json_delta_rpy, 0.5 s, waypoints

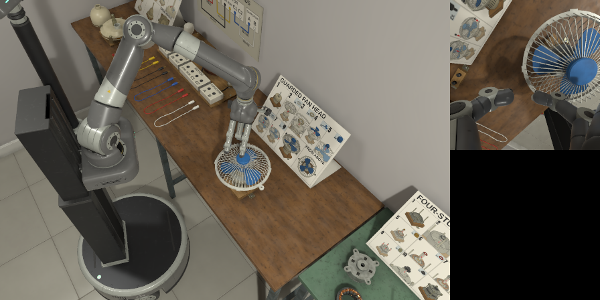R 598 -12 227, 0 -1 -100, -54 -84 1, 29, tips 0 -29 157, 30 125 157, 0 23 160, -30 124 157. Base. Camera 291 -921 1388, 15 58 -80, 97 -25 0

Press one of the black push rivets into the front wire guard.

{"arm": {"position": {"x": 30.6, "y": 115.8, "z": -7.8}, "rotation": {"roll": -0.4, "pitch": 0.5, "yaw": -13.1}, "grip": 0.11, "thumb": {"thumb_x": 0.0, "thumb_y": 6.9, "thumb_z": -1.8}, "index": {"index_x": 0.0, "index_y": -3.9, "index_z": 3.6}, "middle": {"middle_x": 0.0, "middle_y": -9.0, "middle_z": -3.2}, "ring": {"ring_x": 0.0, "ring_y": -2.7, "ring_z": 1.8}}}
